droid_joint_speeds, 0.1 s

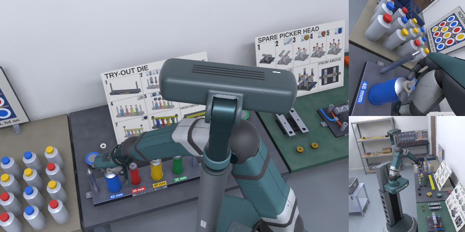R joints -91 23 110 8 -16, 43 566 122, 17 4 -98, -25 97 0, 17, tips 17 25 107, 18 69 107, 6 45 64. Torso joints 625. Base. Camera -392 78 1166, 56 30 -77, 46 -89 -1

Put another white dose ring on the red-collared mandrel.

[0.00, -0.03, -0.01, 0.04, 0.00, 0.83, 0.000, 0.000, 0.000, 0.000, 0.000, 0.000, 0.000, -0.004, 0.011, 0.001, 0.000, 0.000, 0.00]
